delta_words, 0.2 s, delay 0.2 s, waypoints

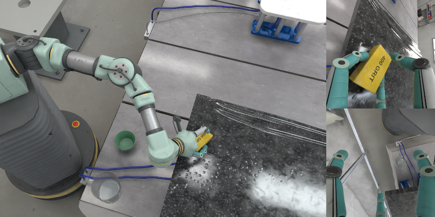R -549 675 175, 0 100 0, 88 0 48, 142, tips 0 -82 147, 71 41 147, -71 41 147. L 157 962 394, 64 62 47, 49 -79 37, 56, tips 0 34 147, 32 -18 147, -32 -18 147. Camera 1306, 1 88 47, 100 -2 0

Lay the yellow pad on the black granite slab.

R near 1 tipaway 0 L down 4 tipaway 0 close 14t500500500i456506480m543506480
